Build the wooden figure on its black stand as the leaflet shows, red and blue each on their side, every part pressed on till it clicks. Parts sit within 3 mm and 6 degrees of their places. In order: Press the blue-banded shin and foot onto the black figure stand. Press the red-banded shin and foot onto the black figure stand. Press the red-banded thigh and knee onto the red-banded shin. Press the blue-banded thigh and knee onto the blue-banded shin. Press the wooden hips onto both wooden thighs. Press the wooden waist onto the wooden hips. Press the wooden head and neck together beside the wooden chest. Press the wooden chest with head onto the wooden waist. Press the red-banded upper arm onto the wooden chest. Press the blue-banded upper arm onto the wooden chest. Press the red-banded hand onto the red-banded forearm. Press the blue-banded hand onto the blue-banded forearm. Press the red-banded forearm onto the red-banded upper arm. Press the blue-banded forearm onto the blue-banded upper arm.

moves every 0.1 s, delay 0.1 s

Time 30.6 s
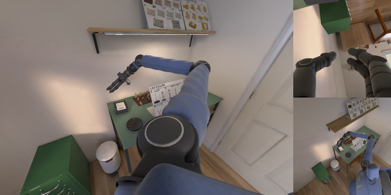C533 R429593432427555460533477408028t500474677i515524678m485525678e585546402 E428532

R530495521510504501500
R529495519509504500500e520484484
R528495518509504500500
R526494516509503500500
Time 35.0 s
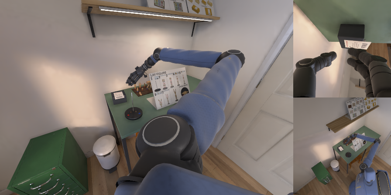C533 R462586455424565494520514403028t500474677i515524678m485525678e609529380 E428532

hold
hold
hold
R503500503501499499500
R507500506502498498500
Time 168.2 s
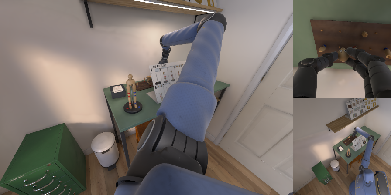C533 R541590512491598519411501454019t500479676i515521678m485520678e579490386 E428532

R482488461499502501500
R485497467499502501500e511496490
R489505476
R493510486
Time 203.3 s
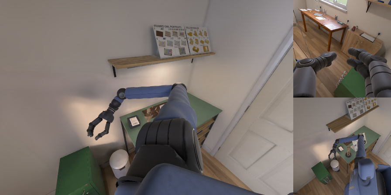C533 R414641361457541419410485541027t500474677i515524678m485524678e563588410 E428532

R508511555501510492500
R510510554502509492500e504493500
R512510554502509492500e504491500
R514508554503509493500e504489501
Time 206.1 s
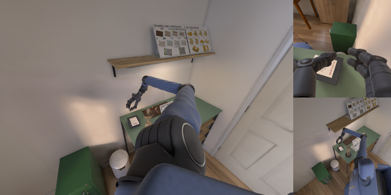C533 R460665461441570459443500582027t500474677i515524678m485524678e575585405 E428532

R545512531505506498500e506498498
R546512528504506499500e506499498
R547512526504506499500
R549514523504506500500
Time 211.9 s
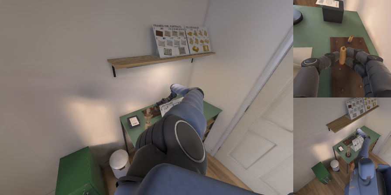C533 R531689485427566482466488593011t500484677i515517678m485518678e591591393 E428532

R466463482
R460458480
R458454478499500501500
R460453476
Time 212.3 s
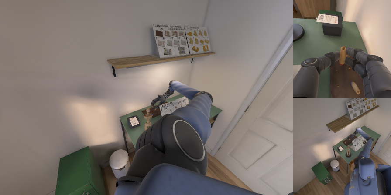C533 R519675480427566482467488594011t500484677i515517678m485518678e598594387 E428532

R465454471499501501500e510510487
R469454466499502502500e513512483
R476455460499503502500e515515480
R481455457499503502500e515518476
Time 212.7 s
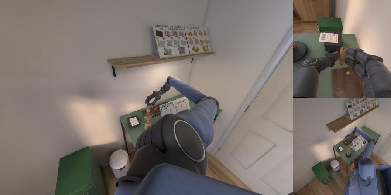C533 R503654466426566484469489594011t500484677i515517678m485518678e607601375 E428532

R486457454499504502500e515519475
R490459451499504502500e515519473
R494461449499504503500
R497462448499504503500
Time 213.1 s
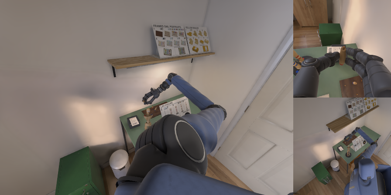C533 R497637447425565489476488596011t500484677i515517678m485518678e614610363 E428532

R499463447499505502500e515516470
R501463446499505502500e516511470
R502464445498505502500e515509470
R502466446498504502500e516504471
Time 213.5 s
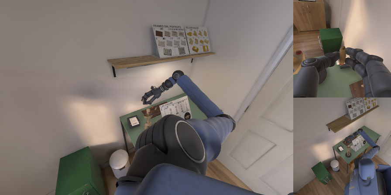C533 R497621426423563496485487598011t500484677i515517678m485518678e620616349 E428532

R502471448498504502500e527487465
R502478452499504502500e534474460
R502491459499503502500e526484462
R501505468499503502500e513504467
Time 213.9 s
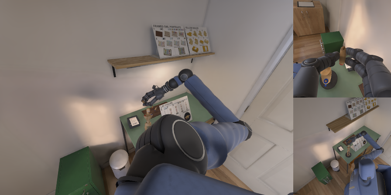C533 R497611405422563502492488599011t500484677i515517678m485518678e631610334 E428532

R499520479
R498527488
R499524494499500501500
R499516497
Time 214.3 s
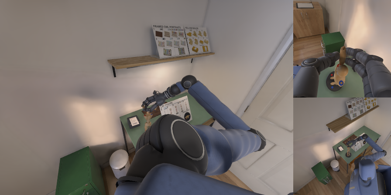C533 R497619398421561503495489599011t500484677i515517678m485518678e632617324 E428532

R499508498
hold
hold
hold
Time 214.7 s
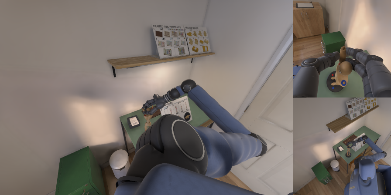C533 R498622397420561503495489599011t500484677i515517678m485518678e632618323 E428532

hold
hold
R498499501
R498500502
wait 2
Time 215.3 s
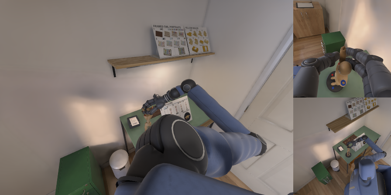C533 R498623398421561503495489599011t500484677i515517678m485518678e632618323 E428532

hold
R497500499
R496501499500499499500
R495502499500498499500
R496502499
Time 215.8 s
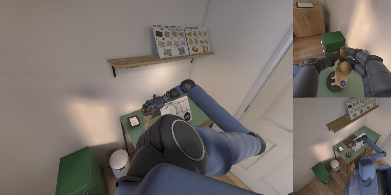C533 R497623398421561502494489599011t500484677i515517678m485518678e632618325 E428532

R497501498500499500500
R498499498
hold
hold
R498500499
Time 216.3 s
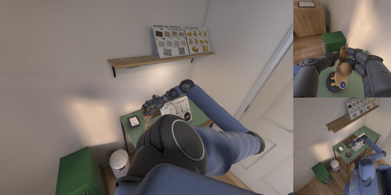C533 R496624398421561501493489599011t500484677i515517678m485518678e631618325 E428532

R498502499500501500500
R498503499
R499504499
R499505499
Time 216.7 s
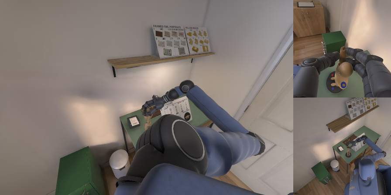C533 R496625397421561501494489599011t500484677i515517678m485518678e631618324 E428532

R498505499
hold
hold
hold
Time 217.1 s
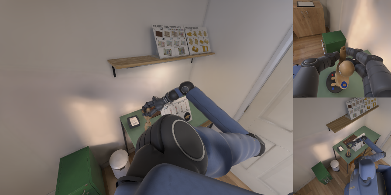C533 R496627397421561502494489599011t500484677i515517678m485518678e631619323 E428532

R498502499t500525488i500480492m500479491
R499505499t500528485i500478490m500476489
R499506499t500529485i500477490
R499508499
R499508499t500528485
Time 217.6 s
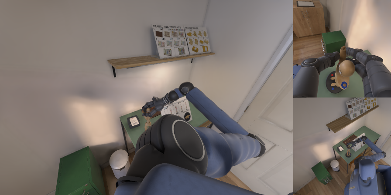C532 R496628398420561502494489599010t500484676i515516678m485518678e631620323 E428532

R499509500m500477490
hold
hold
R500508499
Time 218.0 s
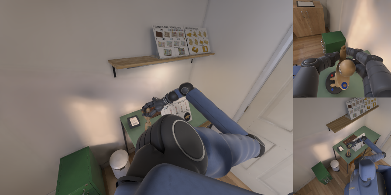C532 R496628399420560502494488599010t500485676i515517678m485518678e631621323 E428532

R500508499
R500507499
R500504499
R500501499
R499498499
R499496499
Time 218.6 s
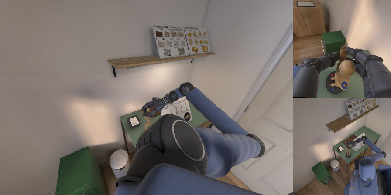C532 R496628398420561502494489599010t500485676i515517678m485518678e631620323 E428532

hold
hold
R498498498t500522489i500483493m500482493
R498500498t500508497i500494498m500494498
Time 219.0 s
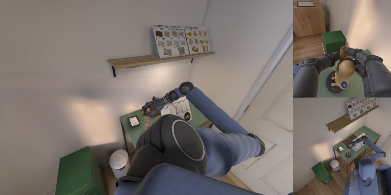C533 R496628397421561501494489599010t500485676i515516678m485518678e631620322 E428532

Rt500499500i500501500m500501500
R499500499t500498500i500502500m500502500
Rt500497500i500503500m500503500
Rt500496500i500503500m500503500
R497496499t500486500i500512500m500512500
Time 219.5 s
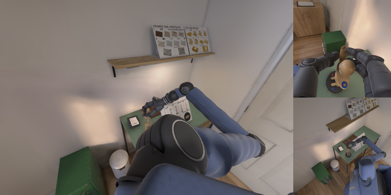C533 R496628397421561502494489599016t500482677i515519678m485521678e631620322 E428532

R496492499t500485500i500513500m500512500
R494484499i500510500m500509500
R492477500t500495500
R490470500
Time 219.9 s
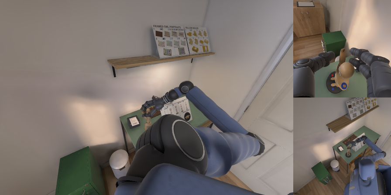C533 R495625397421561502494489599041t500467677i515531678m485532678e631619324 E428532

R489467499
R489468499
R490473499
R493481499
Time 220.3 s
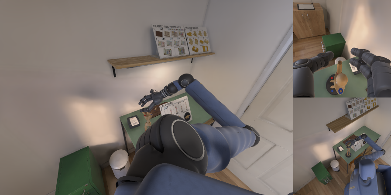C533 R491611397421561502494489599044t500466677i515532678m485532678e630612335 E428532

R495488499
R497494499
hold
hold
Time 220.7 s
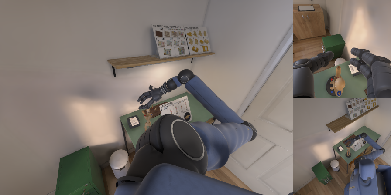C533 R490607397421561502494489599044t500466677i515532678m485532678e630611337 E428532

B500501501
B499509510
B496524525
B492539540
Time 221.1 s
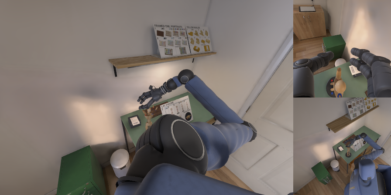C533 R490607396421561501494490599044t500466677i515532678m485532678e628611334 E428532

B489548549
B489551552
B491546547
B493534535
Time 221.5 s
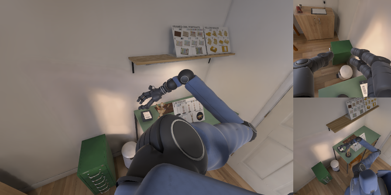C532 R490606397421561502493489599044t500466677i515532678m485532678e631611339 E428532

B497517518
hold
R501502504499500500500
R498499499
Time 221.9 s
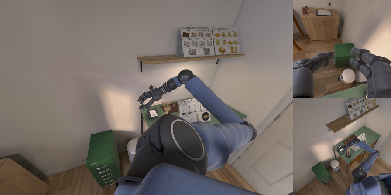C532 R491607399421561502494489599044t500466677i515532678m485532678e630611338 E428532

R496496493
hold
hold
hold
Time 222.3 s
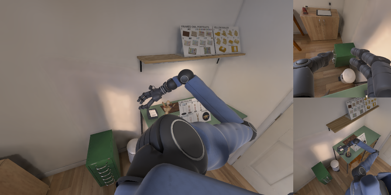C532 R490607397421561501494489599044t500466677i515532678m485532678e630611338 E428532

hold
hold
hold
R497498503t500505500i500494500m500494500
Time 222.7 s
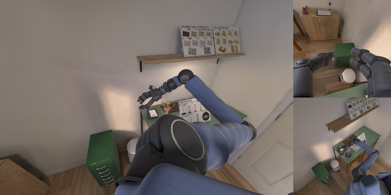C533 R490607397421561501494490599044t500466677i515532678m485532678e630611337 E428532

R495497509501501501500
R494497519502502504500t500505500
R494497527503504507500t500501500i500499500m500499500
R497497532505509512500t500507498i500495498m500495498
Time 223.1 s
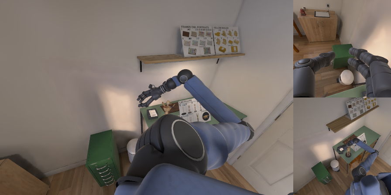C533 R489606405418557505497487599033t500471677i515527678m485527678e628614339 E428532

R499496532507513518500t500503500i500498500m500498500
R503496529509515522500t500506499i500495499m500495499
R505496525510516522500t500509497i500492498m500492498
R506497522510518523500t500499500i500501500m500500501
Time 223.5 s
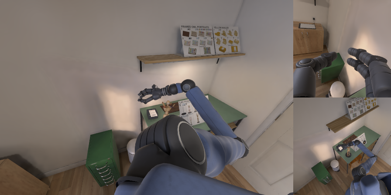C533 R489604417409535523517479596025t500476676i515523678m485524678e622632327 E428532

R505498521510518523500t500496501i500503501m500502501
R505498519510518522500e447567446
R505498519510518521500e443559449
R507497518509519520500m500501500
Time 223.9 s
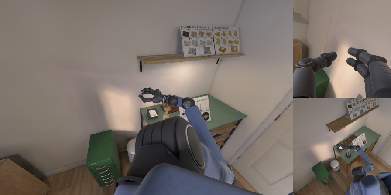C533 R493602427412501548547476585027t500474676i515524678m485524678e603662306 E428532

R506497517509519520500
R505497516508519519500
R505497516508519518500
R505497516507519517500
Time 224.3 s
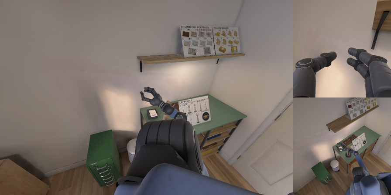C532 R497600437434469569575484564028t500474676i515525678m485524678e565688287 E428532

R505497516507519517500
R505496516506519516500
R506496516505520515500
R506496516504520515500
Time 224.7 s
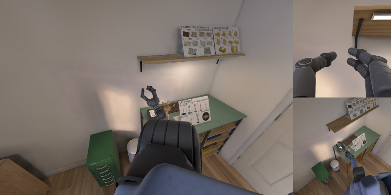C532 R501598444463451579591497541028t500474676i515525678m485524678e528698282 E428532

R507495517504520515500
R508495518503521514500
R508496518502521513500
R509495518500521513500
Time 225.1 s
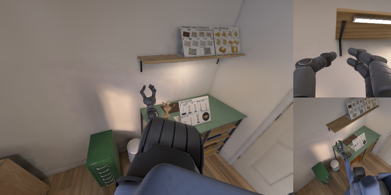C532 R506597452497443582598514514028t500474676i515525678m485524678e492697285 E428532

R510496519499522512500
R511496519498522512500
R511497520496522512500
R513497521495522511500
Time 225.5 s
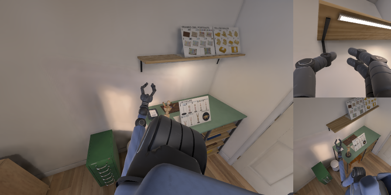C533 R511597461531447579594531484028t500474676i515525678m485524678e460688295 E428532

R514499521493523510500e427460540
R516501522491523511500
R517503522489522511500
R520504523487522510500
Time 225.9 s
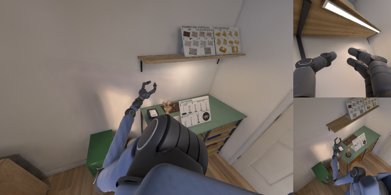C533 R518598471561462570579539453028t500474676i515525678m485524678e435671312 E428532

R522508523485521510500
R523510522484519510500
R524513521484517510500
R525515520483516509500
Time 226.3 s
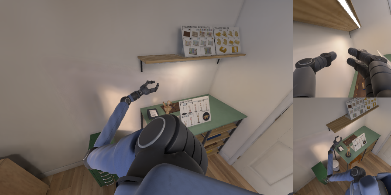C533 R527603479580483557559536428028t500474676i515525678m485524678e422656327 E428532

R526518519483514509500
R528521518483513509500
R529523517484511509500
R530526516484509509500
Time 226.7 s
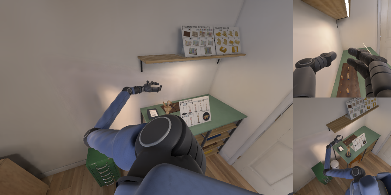C533 R540615487592507539537521409028t500474676i515525678m485524678e418633354 E428532

R531527514485507509500
R532530513486505509500
R533532513487504509500
R533534513487503509500
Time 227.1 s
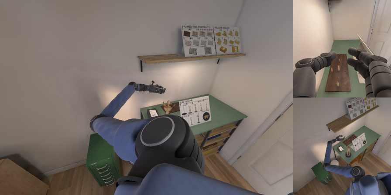C533 R551627493593524529527508404028t500474676i515525678m485524678e422625366 E428532

R534535512489502509500
R534536511490500509500
R535537511492499509500
R534537511493498509500
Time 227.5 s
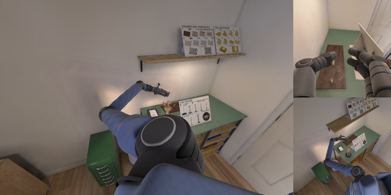C533 R567645498589540521525495403028t500474676i515525678m485524678e435617383 E428532

R534539512494498509500
R534540513496497509500
R534539514498497509500
R533539516499496509500
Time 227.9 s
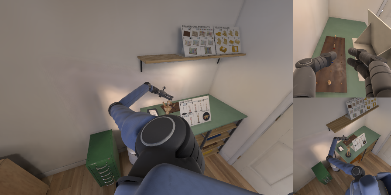C533 R581663504583552520528492404028t500474676i515525678m485524678e449616393 E428532

R531538520500497509500
R529538523501497509500
R524532524502498508500
R518525523503499507500
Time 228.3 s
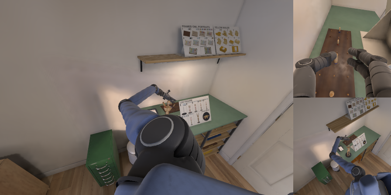C533 R592678512577560522532495405028t500474676i515525678m485524678e462615400 E428532

R510516518503500506500
R505508513
R502502506
R501499501
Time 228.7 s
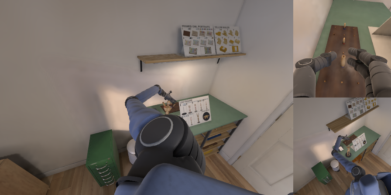C533 R596685520573564524532499405028t500474676i515525678m485524678e474612406 E428532

hold
hold
hold
hold
R502498498
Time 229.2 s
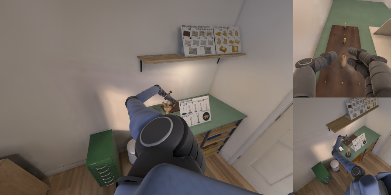C533 R596685520573564524532500405028t500474676i515525678m485524678e474612406 E428532

R503498497
R503498497
hold
hold
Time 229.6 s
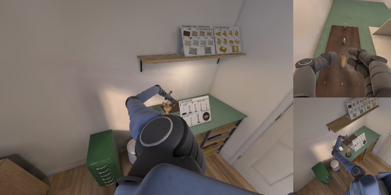C533 R597685520573564524532500405028t500474676i515525678m485524678e474612406 E428532

R503500498500501501500
R505502497500502501500
R507507496500503500500
R506514496500503500500
R504521497
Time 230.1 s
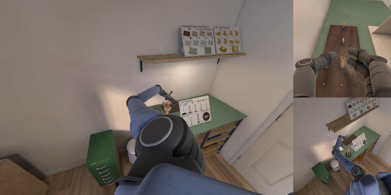C533 R599687519573564522529500404028t500474676i515525678m485524678e478612407 E428532

R502526498
R501526498
R501522498
R500514498
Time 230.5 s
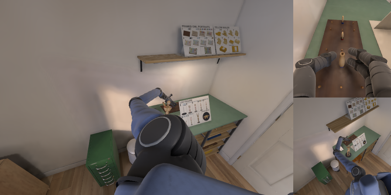C533 R599697519574564521528500404028t500474676i515525678m485524678e481615406 E428532

R500508497
R501502497
R501500498
hold
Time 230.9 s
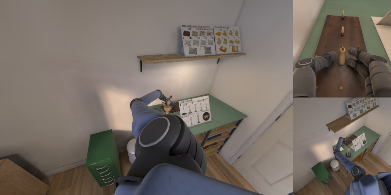C533 R599702519574564521528500404028t500474676i515525678m485524678e483617406 E428532

hold
Rt500503500i500496500m500496500
R500498498t500504500i500495500m500495500
R499498498t500504500i500495500m500495500
